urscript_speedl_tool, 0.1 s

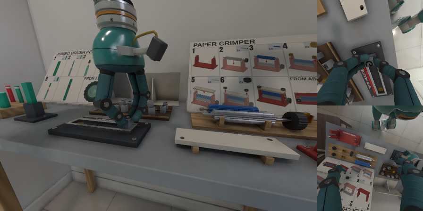R 156 -202 159, 0 100 0, -99 0 -13, 126, tips 0 -75 146, 12 74 147, -12 74 147. L -62 77 203, 1 100 6, -55 6 -83, 14, tips 0 17 145, 12 -10 144, -12 -19 147. Base. Camera 922, 0 26 97, 100 0 0

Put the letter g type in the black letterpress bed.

speedl(in_tool([0.000, 0.000, 0.000, 0.00, 0.00, 0.00]), a=5) # right
rq_move(0) # right
set_thumb([0.000, 0.000, 0.000]) # right
set_index([0.000, 0.000, 0.000]) # right
set_middle([0.000, 0.000, 0.000]) # right
speedl(in_tool([-0.003, -0.033, -0.056, 0.02, 0.02, 0.43]), a=5) # left
rq_move(209) # left
set_thumb([0.000, 0.017, 0.000]) # left
set_index([0.000, -0.032, 0.005]) # left
set_middle([0.000, 0.000, 0.000]) # left
set_base([0.000, 0.000, 0.00])
